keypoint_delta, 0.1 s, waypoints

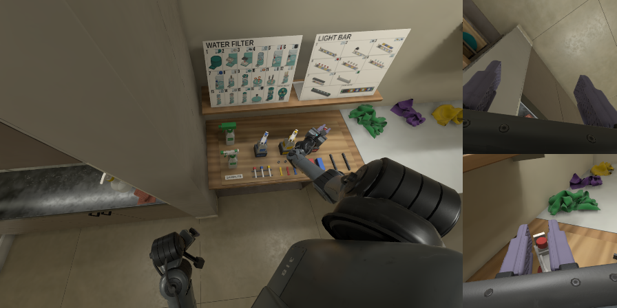R 533 807 543, 75 12 65, 65 0 -76, 23. L -173 738 -34, 0 100 0, -64 0 -77, 94. Base. Head -50 65. Camera 1886, 0 90 43, 100 0 0

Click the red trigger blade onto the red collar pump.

R485491482498500501498500502 L500500500 B500500500 E501500
